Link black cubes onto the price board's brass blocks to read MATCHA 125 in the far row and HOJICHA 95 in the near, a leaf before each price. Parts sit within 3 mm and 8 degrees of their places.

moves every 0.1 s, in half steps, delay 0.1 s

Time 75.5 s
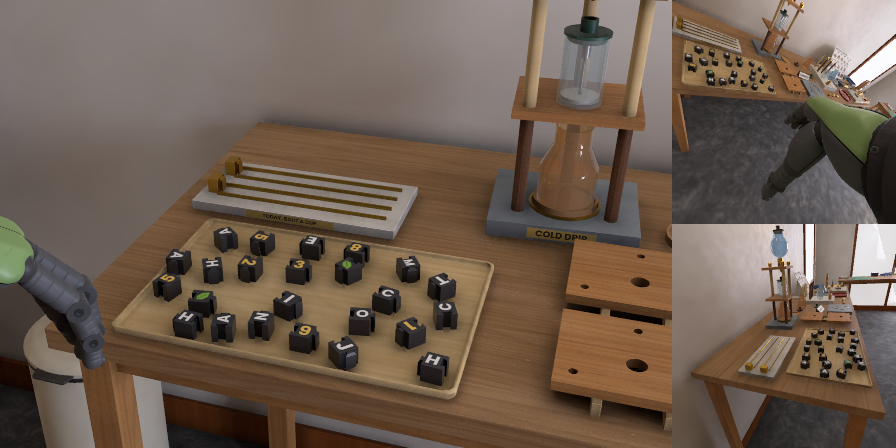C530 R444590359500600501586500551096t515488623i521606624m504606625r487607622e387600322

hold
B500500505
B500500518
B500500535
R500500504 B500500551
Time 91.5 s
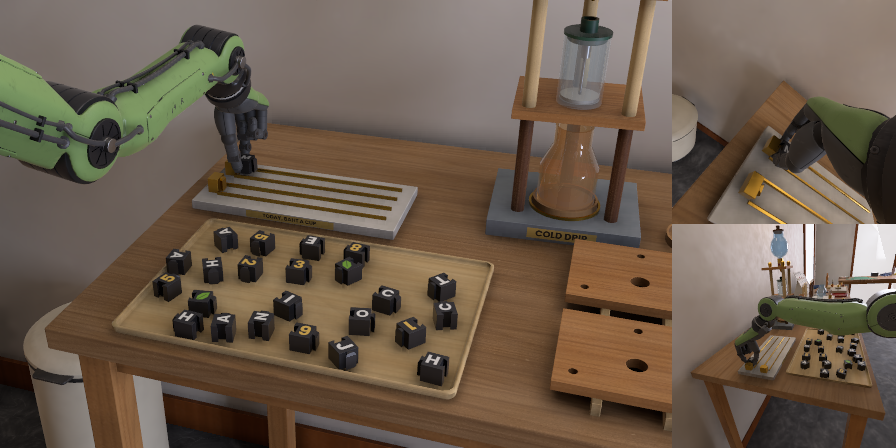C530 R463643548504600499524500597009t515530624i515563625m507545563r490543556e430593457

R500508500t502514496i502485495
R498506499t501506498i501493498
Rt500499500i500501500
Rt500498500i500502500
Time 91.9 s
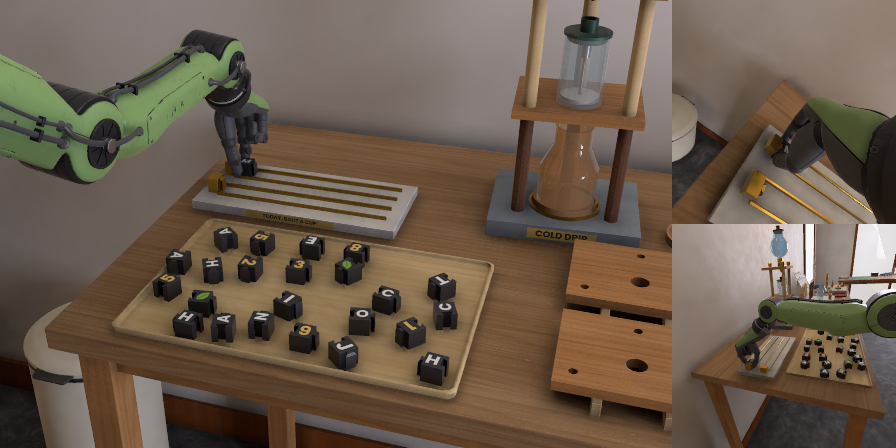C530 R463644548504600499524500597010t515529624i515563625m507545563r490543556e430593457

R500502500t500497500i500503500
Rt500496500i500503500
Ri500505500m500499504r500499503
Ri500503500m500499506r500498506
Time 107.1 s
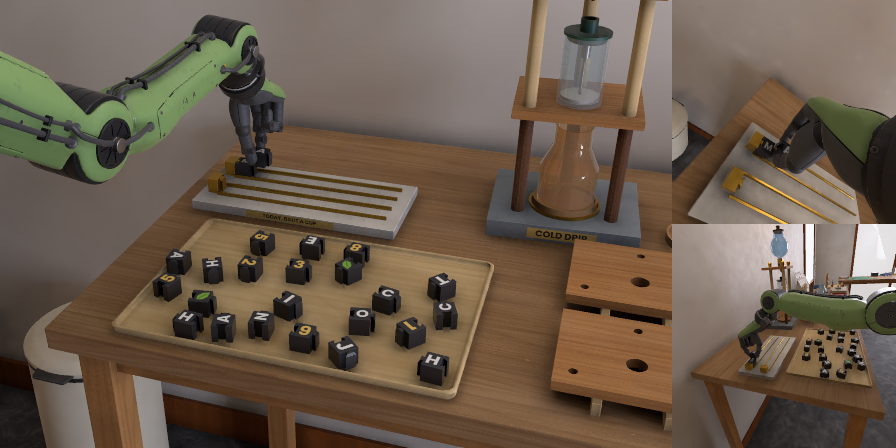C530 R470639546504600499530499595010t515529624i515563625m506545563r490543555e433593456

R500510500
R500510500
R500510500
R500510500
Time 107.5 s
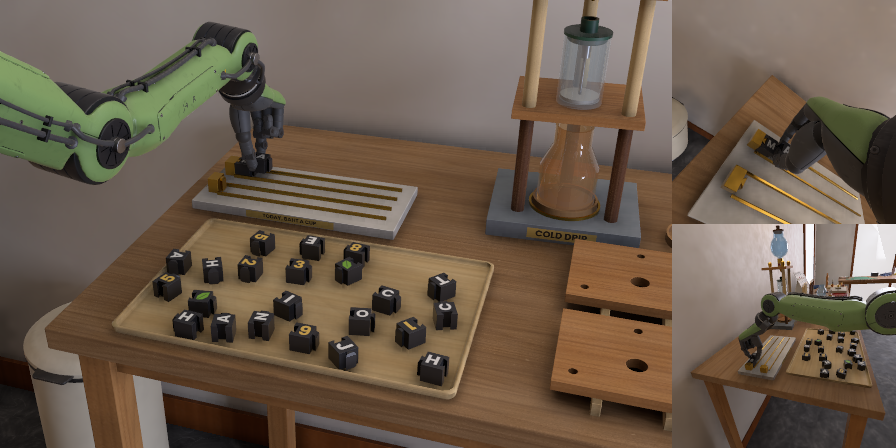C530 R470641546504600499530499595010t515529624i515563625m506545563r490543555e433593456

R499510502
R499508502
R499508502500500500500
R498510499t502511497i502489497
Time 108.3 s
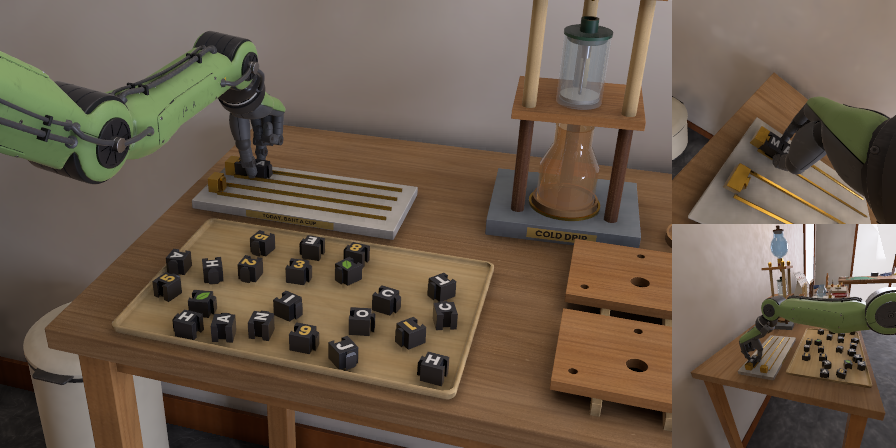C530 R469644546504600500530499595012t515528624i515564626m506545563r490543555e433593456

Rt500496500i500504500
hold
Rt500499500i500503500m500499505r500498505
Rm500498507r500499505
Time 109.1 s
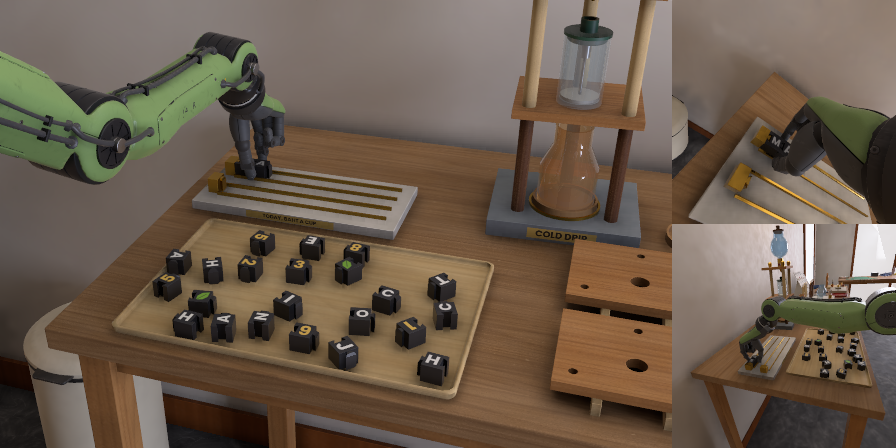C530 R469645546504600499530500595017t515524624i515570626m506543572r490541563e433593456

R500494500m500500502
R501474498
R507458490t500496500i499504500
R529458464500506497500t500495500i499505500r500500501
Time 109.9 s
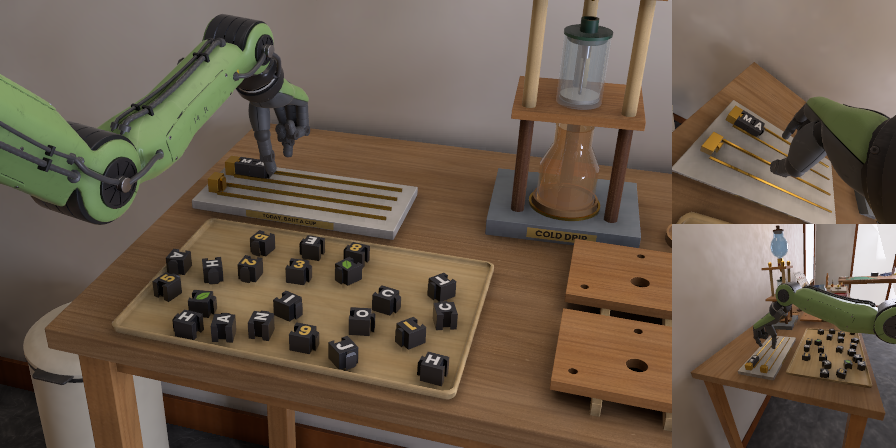C530 R481635531507600497539500592025t515519625i515575626m506543574r490540566e435600448

R571500408495524494500
R571500408495524494500
R570500410495524494500
R573500410495526494500
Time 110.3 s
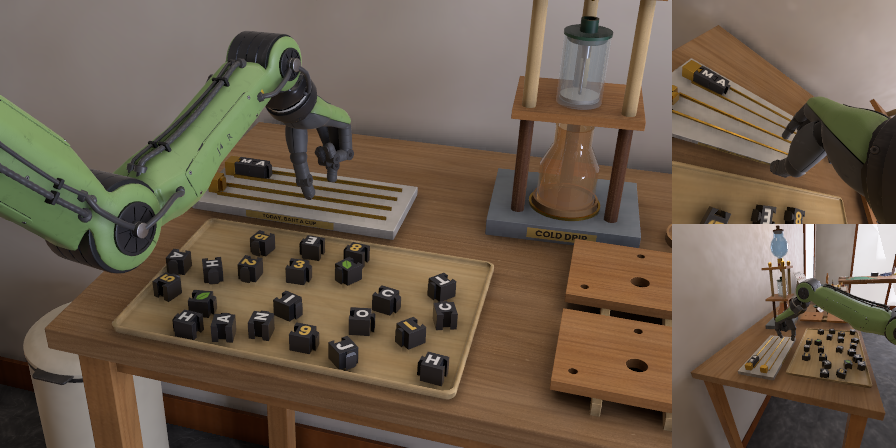C530 R496635512510599493555500584025t515519625i515575626m506543574r490540566e442607435

R572500411496528495500
R570502410496528495500
R570500410495528494500
R570500410494530495500
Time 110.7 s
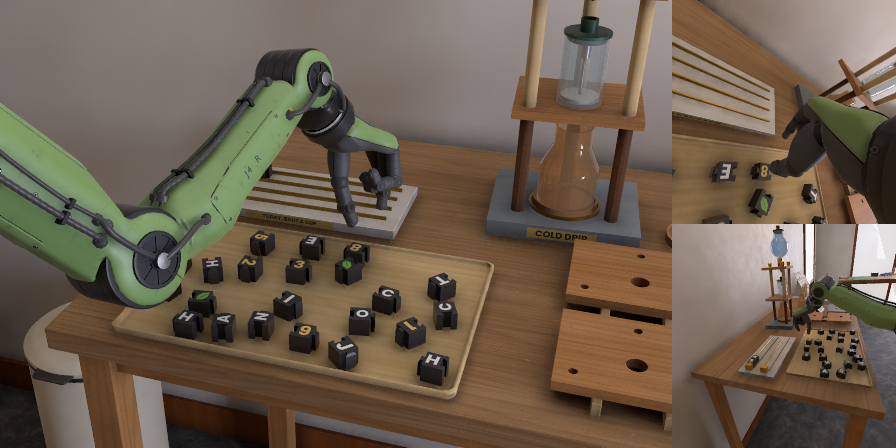C530 R511636492513598488571500571025t515519625i515575626m506543574r490540566e450609423

R568502413494530495500
R562508421495526496500
R553516434495522496500
R538526451497514498500
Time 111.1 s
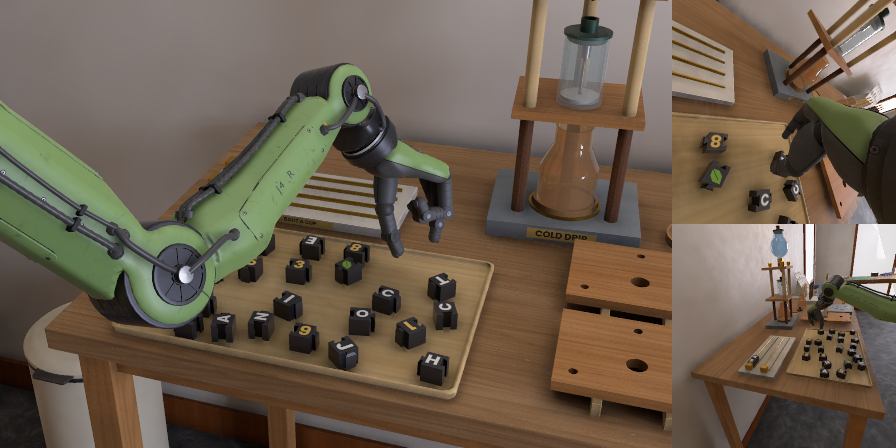C530 R525637475512598482584500554025t515519625i515575626m506543574r490540566e458607412

R525528469497506498500
R511518485
hold
hold
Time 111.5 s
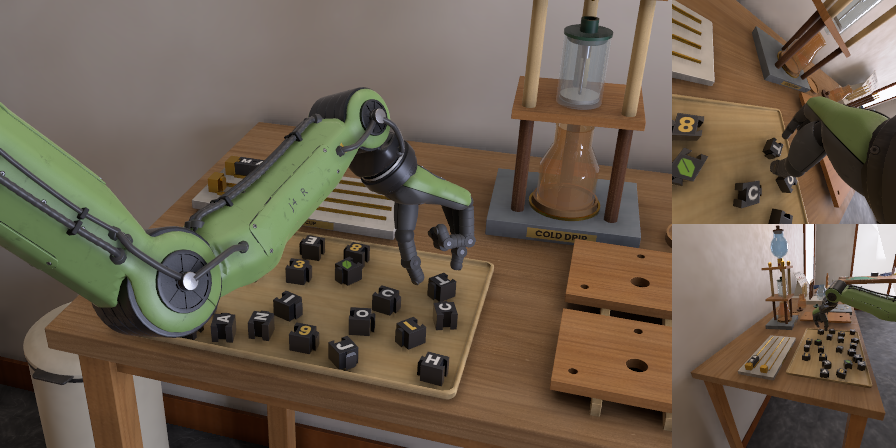C530 R529641469512597479586500551025t515519625i515575626m506543574r490540566e460607407

R501500498t500501500i500499500
R504512501500498500500
R508524503498496499500
R505526504498494499500
R502522501t500506500i500495500
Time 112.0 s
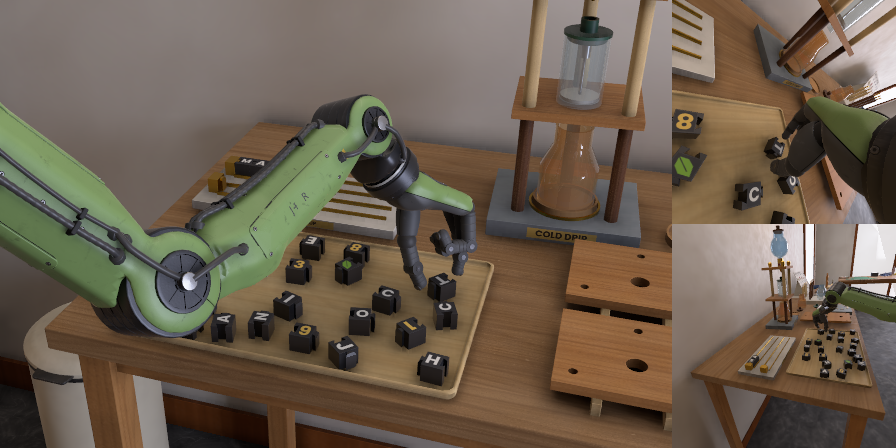C530 R530644469513597479585500552024t515519625i515574626m506543574r490540566e460607407

R500514500500498500500i500494500
Rt500507500i500494500
R499500502t500506500i500494500
Rt500506500i500494500
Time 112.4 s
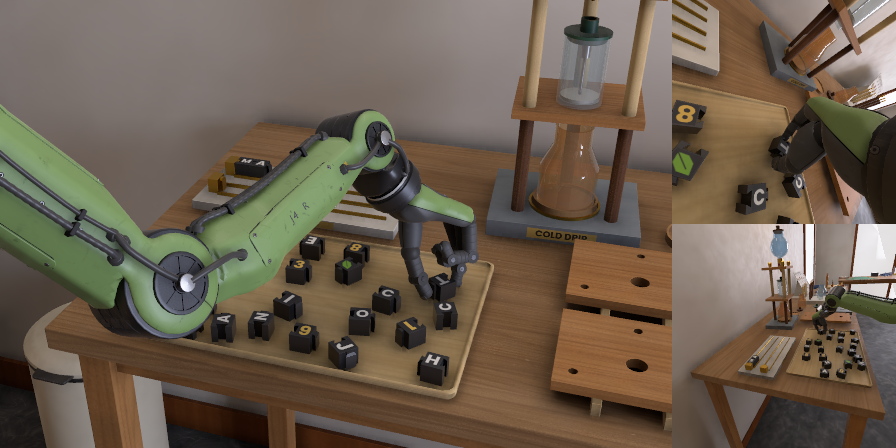C530 R530647469513597479584500554016t515525625i515569626m506543574r490540566e459607408

Rt500503499i500498499
Rt501505498i501494498m500500499r500500499
Rm500500497r500500497
R500500500498498499500t501506499
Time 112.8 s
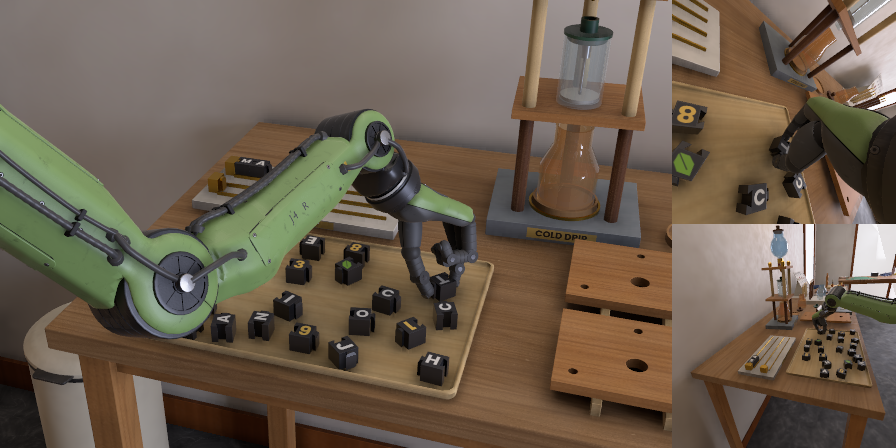C530 R530647469513597479584500554013t515527625i515567625m507543574r490540566e459607408

R497500500490480493500m500500497r500500497
R494502501482460484500t500505499m500500497r500501497
R493504503478446476500
R492506501474440471500
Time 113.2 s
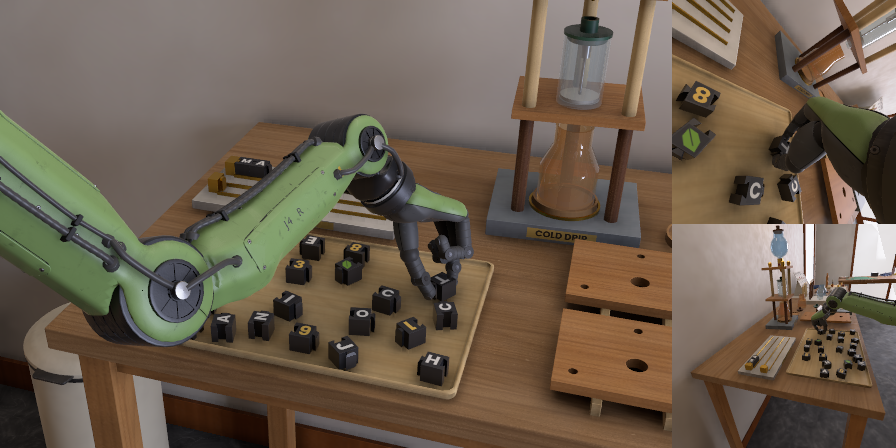C530 R530647469525593474572499569012t515528625i515566625m507543570r490541562e458609406

R490506500477446471500
R493504500484458474500t500504499i500496499m500500499
R497502500492476484500t500501500i500499500m500500499
Rt500499500i500501500m500500501
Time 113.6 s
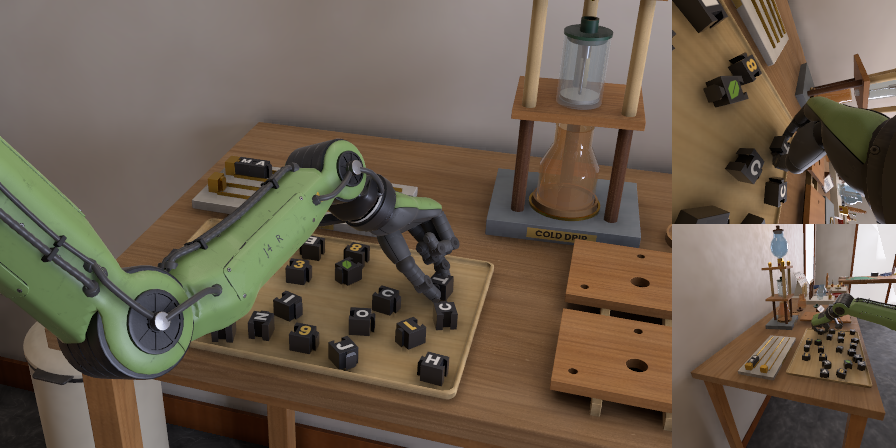C530 R530648469552582475543500590012t515528624i515566625m507543569r490541561e455612400

R500502500t500498500i500502500m500500501
Rt500497500i500503500
Rt500496500i500504500
Ri500502500m500500501r500500501
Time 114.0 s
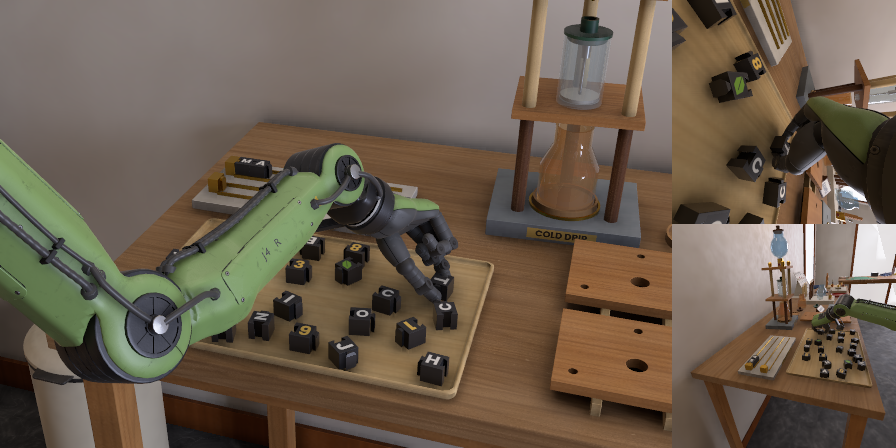C530 R530648469553581476541500591016t515525625i515569625m507543570r490541561e454612399

Ri500501500m500500502r500499503
R499498502502502501500t500496500i500503500m500500503r500499504
R502498501506518512500t501496500i500504500m500500503
R506496502514538525500r500500502
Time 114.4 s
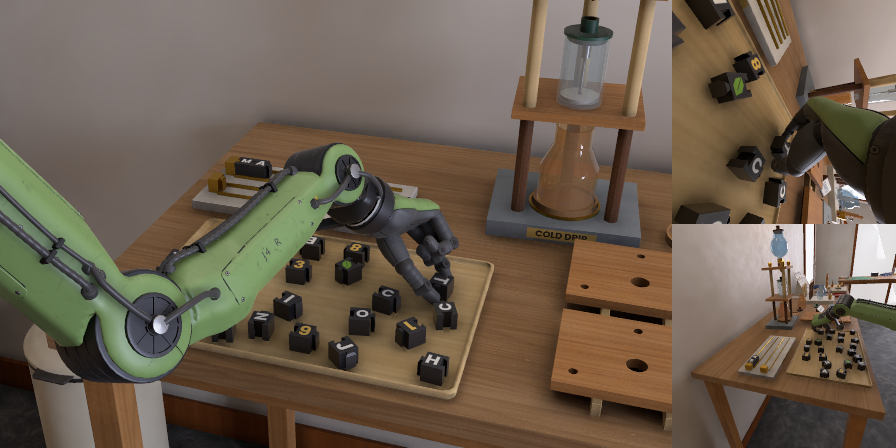C530 R530648469552582475544500590022t515521625i515572625m507543572r490540564e454612399

R510496503524558532500t500498500m499500502
R509496501531570535500i500501500
R510494497536578531500
R509494494540580527500
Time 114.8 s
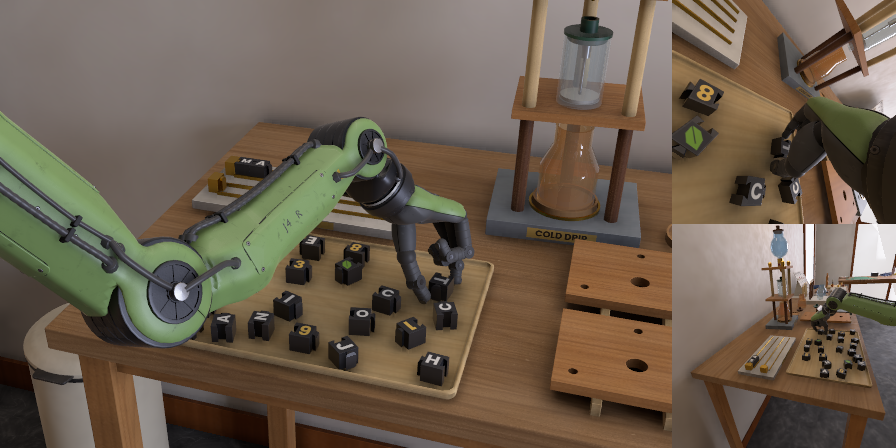C530 R530648470519595477579499562026t515519625i515575625m506543574r490540565e458609406

R506496492545580520500
R503498492549578514500t500503500i500497500
R501500491552572506500t500505499i500495499m500500499
R501500488553562502500t500502500i500497500m501500500
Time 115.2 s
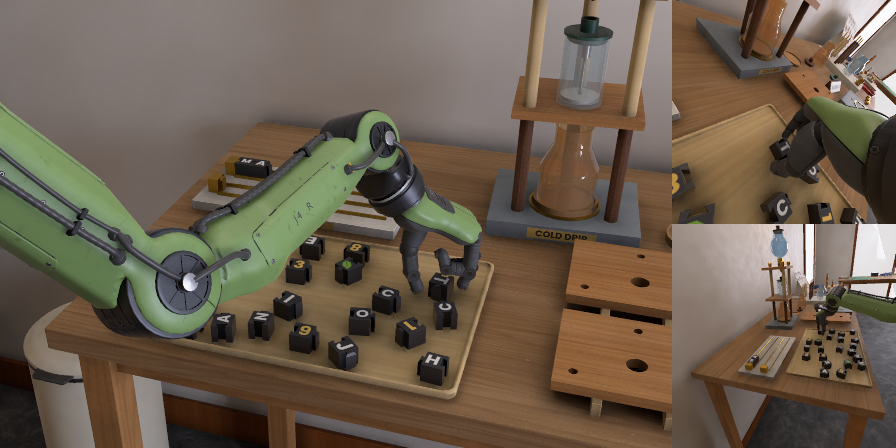C530 R531647470500600507600499507024t515520625i515574625m506543574r490540565e460607407

R500500490550546496500t500504500i500497500m500500499
R497500493542530493500t500499500i500501500m500500501
R498500496525516496500
R498500499i500501500
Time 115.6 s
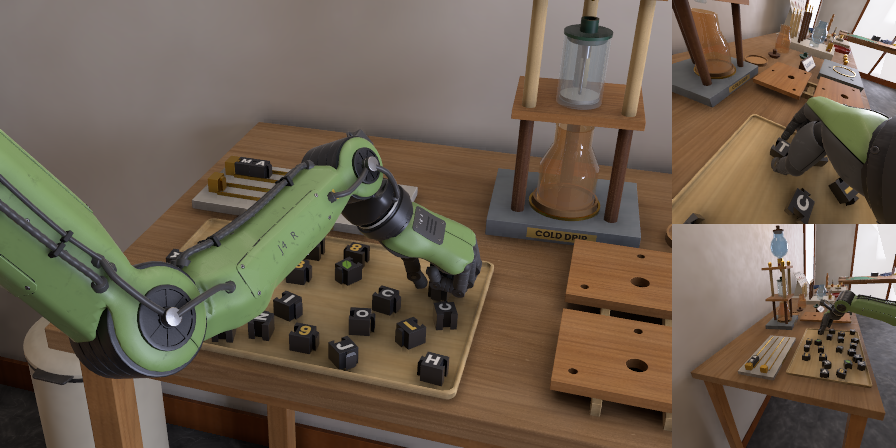C530 R531647469509592538597500477020t515523624i516572625m506543574r490540565e458610397

hold
R499500502500500500500
hold
Rt500504500i499497500
Ri499496500
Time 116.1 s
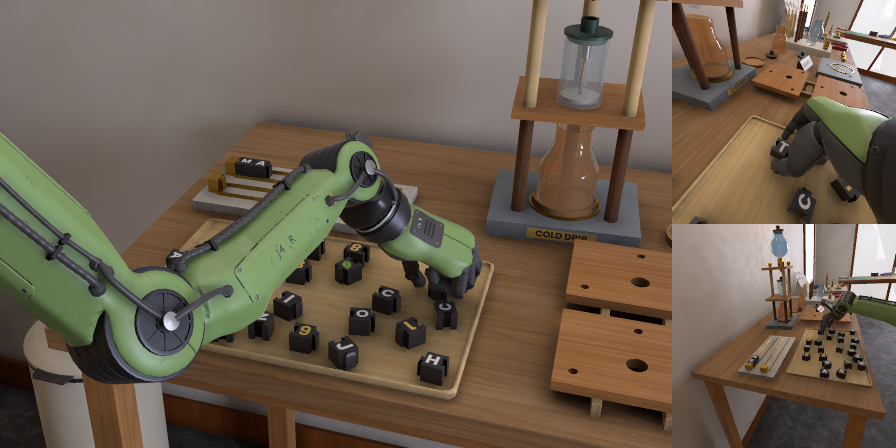C530 R531647469510591539597500476022t515521624i516573625m506543574r490540565e457610396

Rt500504500i500495500
Rt500504500i500495500
Ri500495500
Rt500503500i500495500
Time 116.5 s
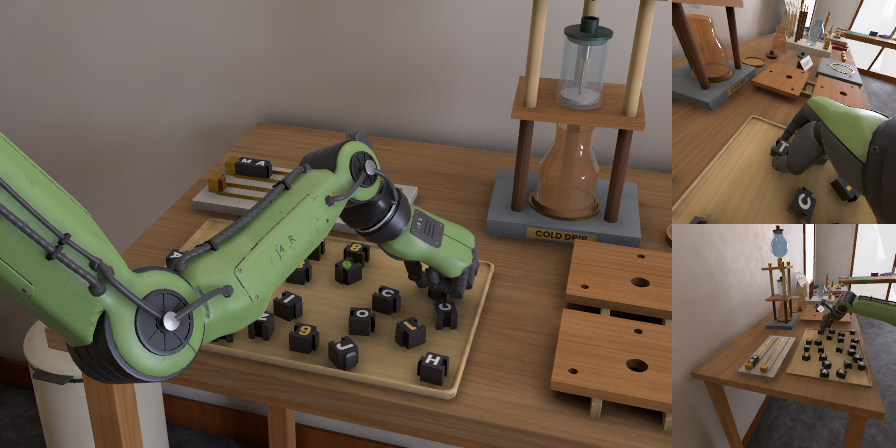C530 R531647469510591539597500476014t515526624i515567625m506543574r490540565e457610396

Rt500503500i500495500
Rt500501500i500499500
Rt500503499i500496498m500500499
Rm500500497r500500498
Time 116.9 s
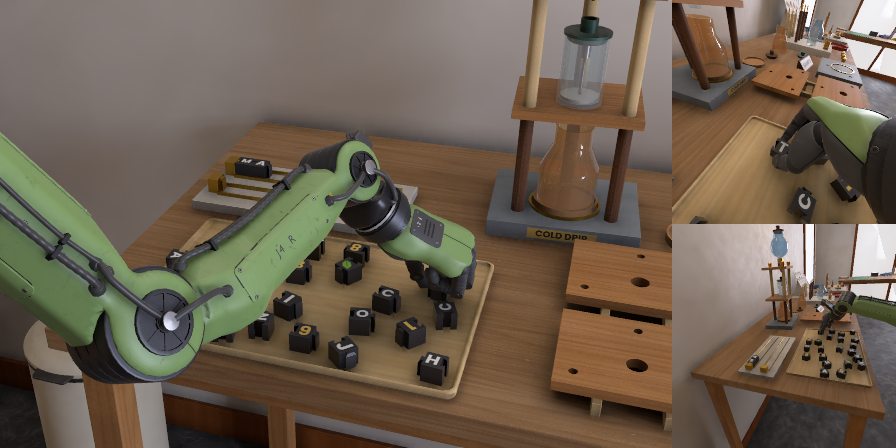C530 R531647469510591539597500476012t515527624i515565626m506543574r490540565e457610396

R500500500497498500500t500505499i500494499r500500497
R502500504483490503500i500496500m500500497
R503500507466478505500m500500497r500501497
R501500508456464505500
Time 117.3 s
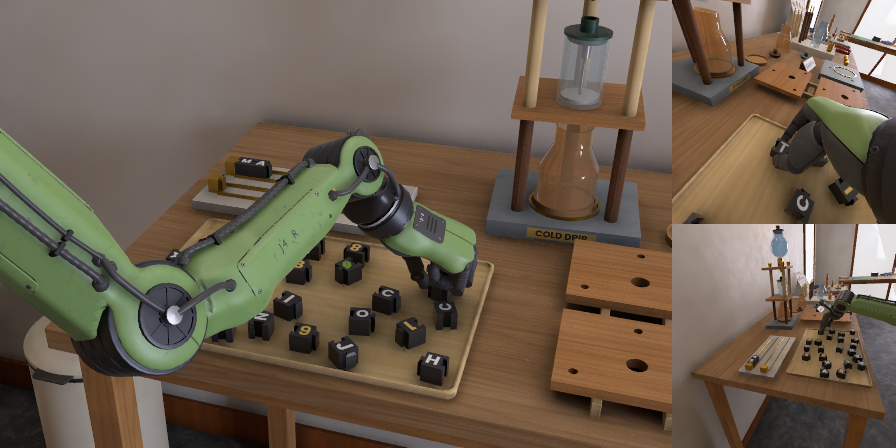C530 R531647469507595532598500481011t515528624i515564626m506543571r490540563e458610398

R501502508453452503500i501495499m500500498
R501502508456446500500
R500502507461444496500
R499502504469450492500
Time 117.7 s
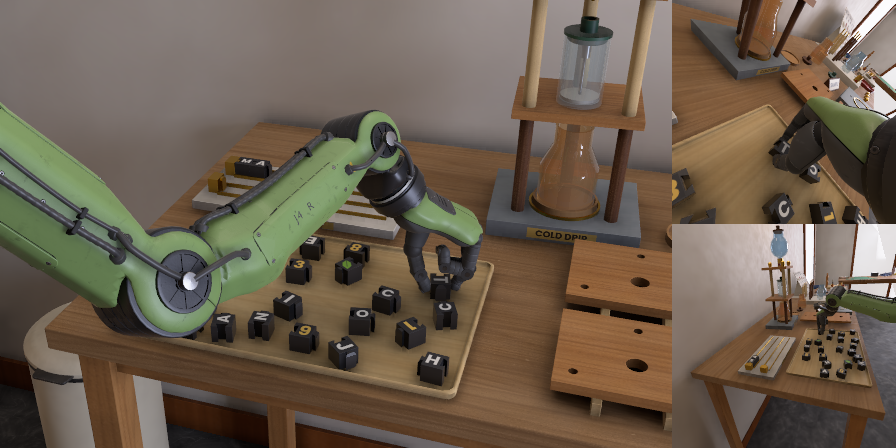C530 R531647470500600500599500516011t515528624i515564626m506543569r490541561e460607407

R498502503476460492500t500503499i500497499
R498502503486476495500t500501500i500499500
R499502502t500499500i500501500
Rt500498500i500502500
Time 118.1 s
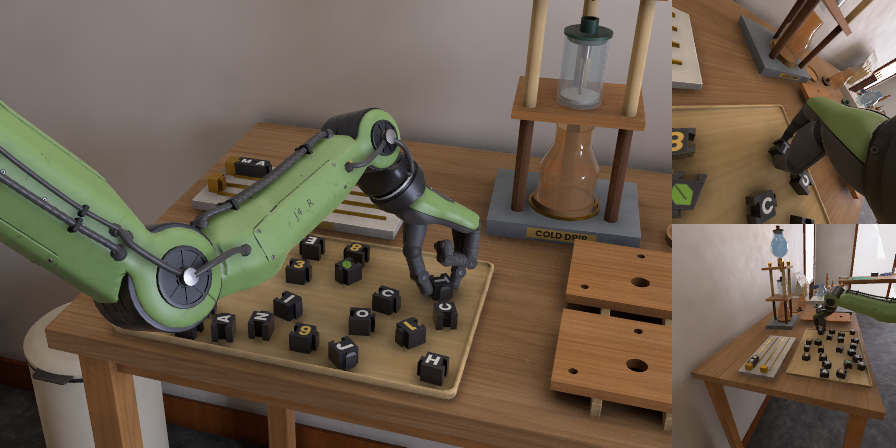C530 R531647470506599486592500540012t515527624i515564626m506543569r490541561e460607409

Rt500497500i500504500
Rt500497500
Rt500499500i500504500m500500502r500500502
Ri500502500r500499503
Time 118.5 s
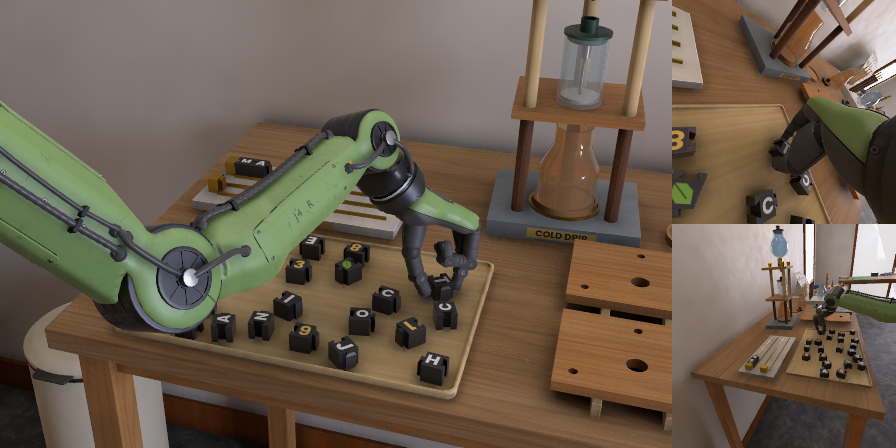C530 R531648470506599486592500540016t515524624i515568626m506543569r490541561e460607409

R499498502502502501500t500499500m500500502r500499504
R499496504509514504500m500500502
R500494507515524506500m500500502
R498496506512520504500m500500502r500500501
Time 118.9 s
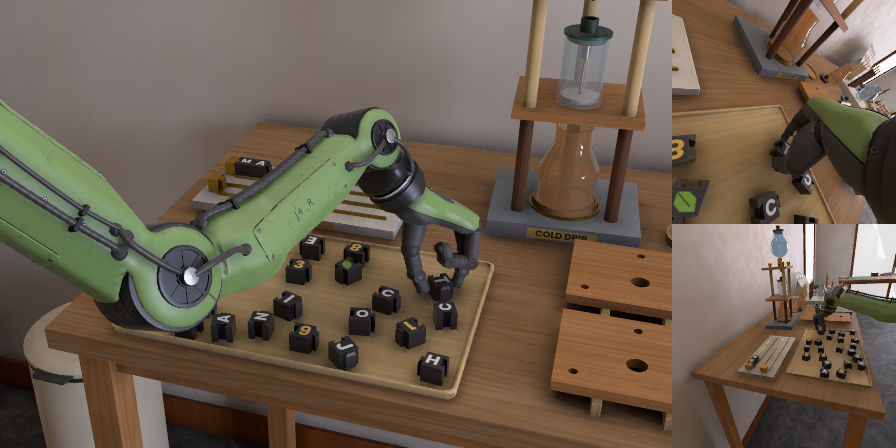C530 R531647471504599490594500534018t515524624i515569626m506543571r490540565e460607409

Rm500500502
hold
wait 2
R498500499t500504500i499494499
hold
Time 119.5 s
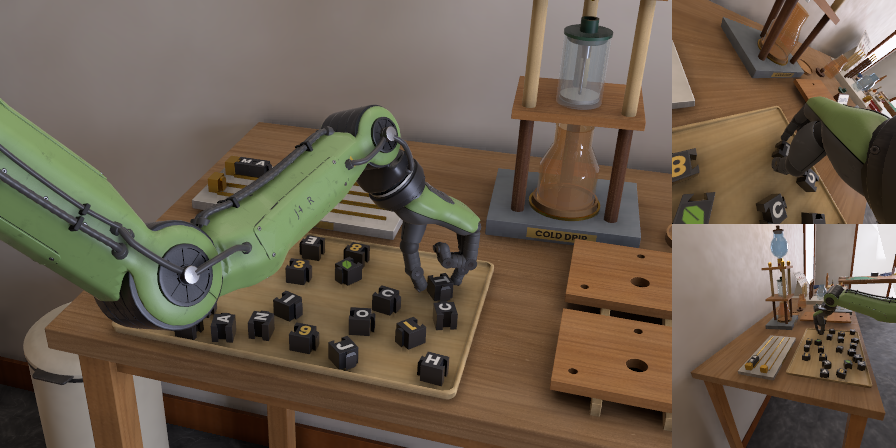C530 R530647471502600494596500528018t515524624i515569626m506543574r490540566e460606409

R498498499t500504500i500494500
Rt500504500i500496500
Rt500504500i500495500
Rt501504499i501495498
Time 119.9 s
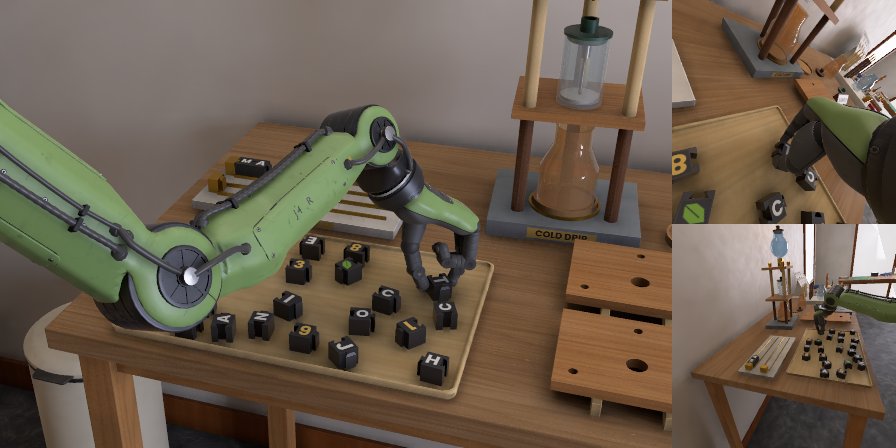C530 R530647471502600494596500528011t515527624i515564626m506543574r490540566e460607409

Rt501510497i502490496m500500498r500500497
Rt502515495i503485494m500500497
R500496500i502487496
R499478502500502500500t501515496i502487496m500500497r500500497
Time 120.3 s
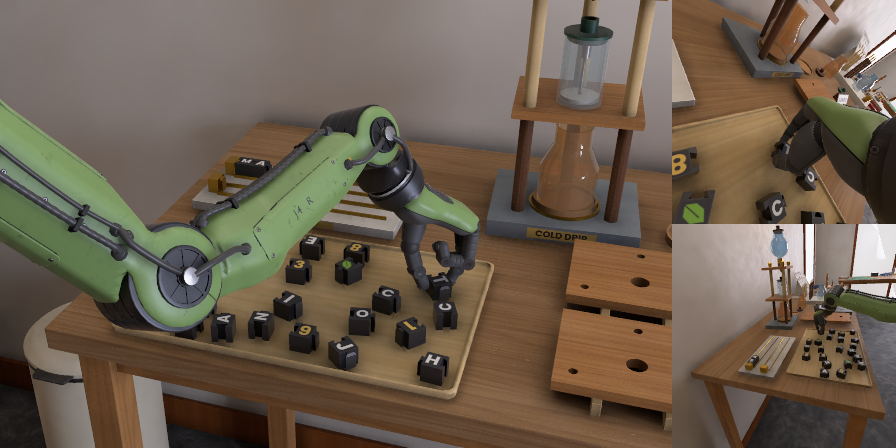C530 R530647471502600494596500528009t515528624i516562625m506543571r490540563e460607409

R496458505m500500497
R481450526500494500500i502486495m500500497r500500497
R462454549500482500500
R448472568500472500500m500500497r500501497
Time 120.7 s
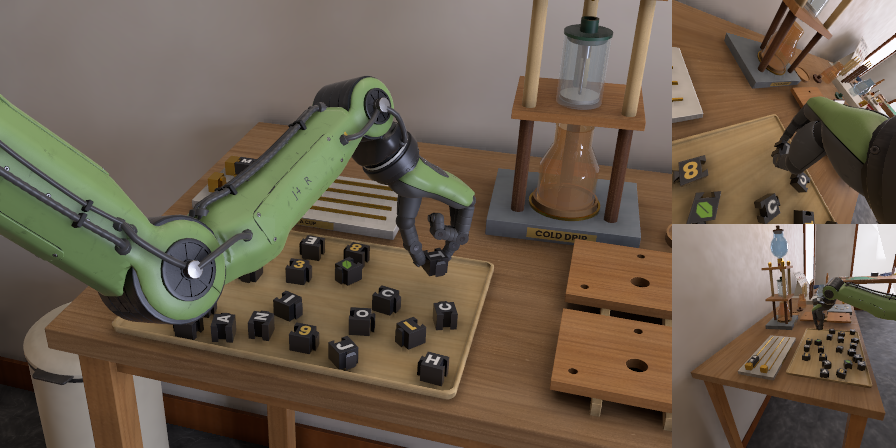C530 R527638475502600494595500531009t515529624i516563625m507543568r490540560e461606410

R441488578500464500500
R436498585500462500500
R436500585500462500500t502514496i502486496m500501497r500501498
R435500586500462500500
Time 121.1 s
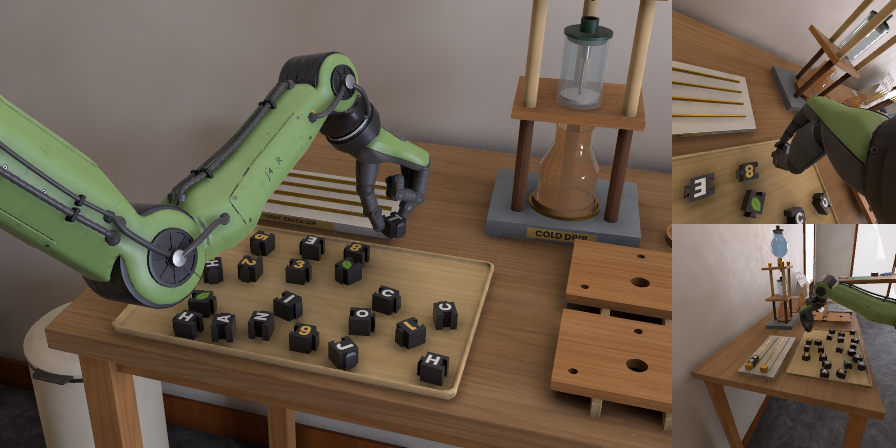C530 R515636492504600495584500554009t515529624i516562625m507543566r490541558e455607419

R433500585500464500500
R434500588500466500500
R432500587500466500500
R432500587500466500500
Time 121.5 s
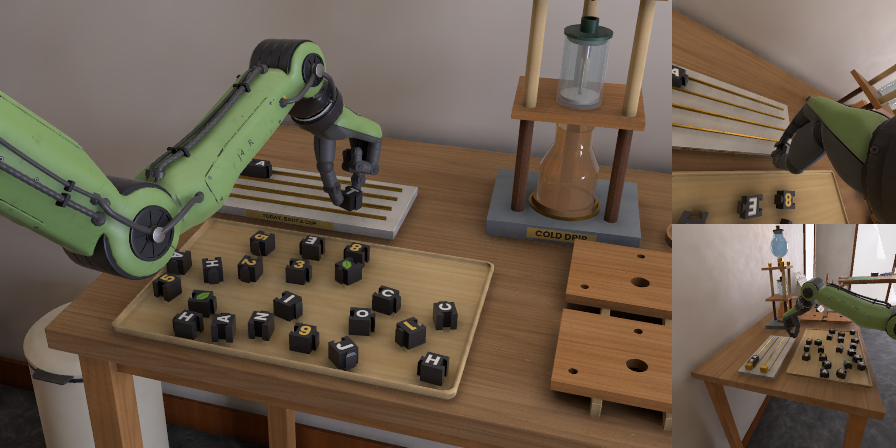C530 R501636510505600495566500575010t515529624i516562625m507544563r490542556e447607431

R434500588500468500500
R433500589502470501500
R432498587502470501500
R437500580500474500500
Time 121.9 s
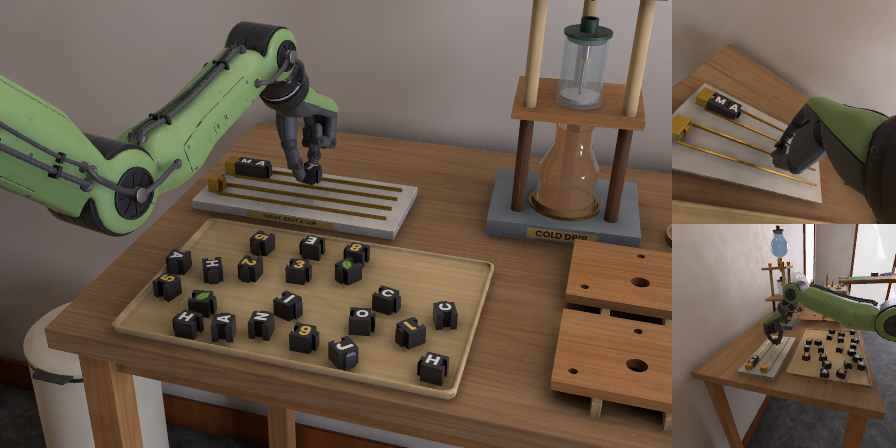C530 R487636529506600497547500588010t515529624i516562625m507544563r490542556e440602444

R445502569500478500500
R457506553501484498500
R469508539503488500500
R482506521
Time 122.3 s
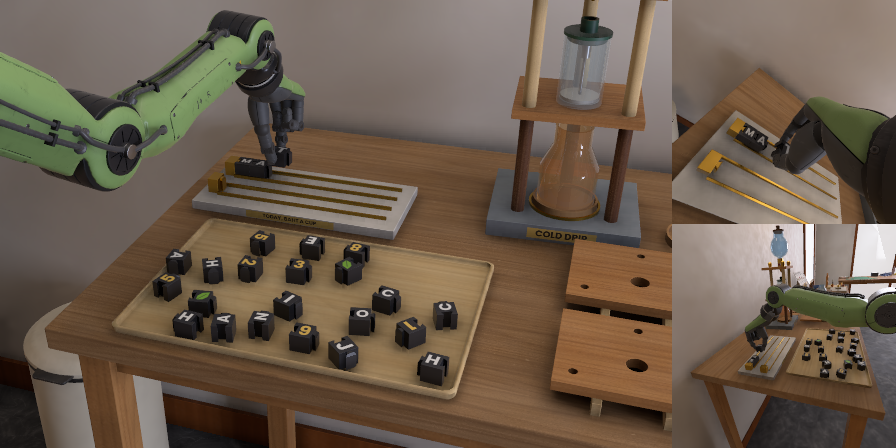C530 R477637542506600498533500595010t515529624i516562625m507544563r490542556e436594454

R493500507500498500500
hold
R500500500
hold
hold
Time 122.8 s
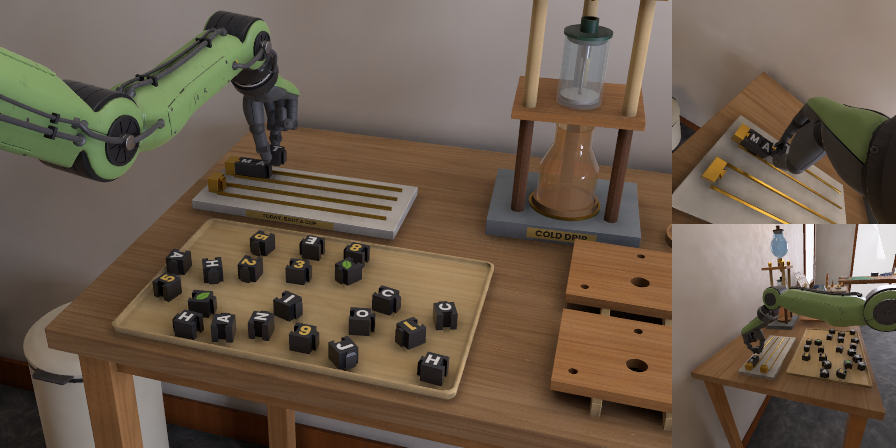C530 R475637544506600498531500595010t515529624i516562625m507544563r490542556e435592456

hold
R500502500502502501500
R502504501
R502506501
R502506501
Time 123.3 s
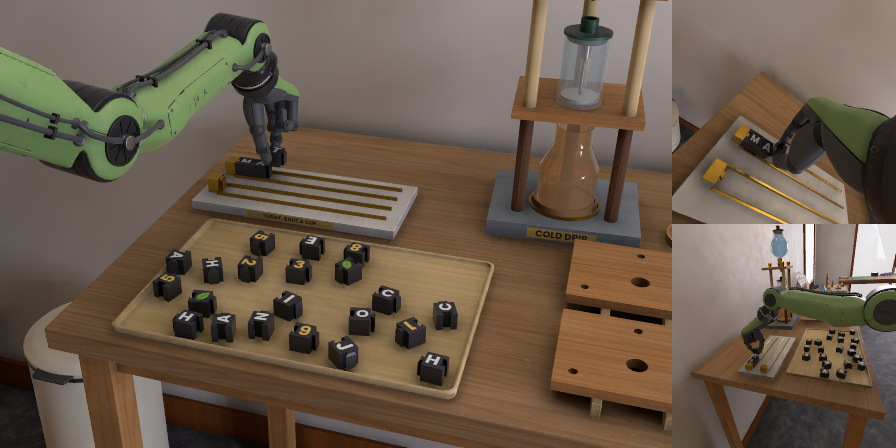C530 R475638544506600498532500595010t515529624i516562625m507544563r490542556e435592456

R501508498
R501510498
R498512499
R499512502
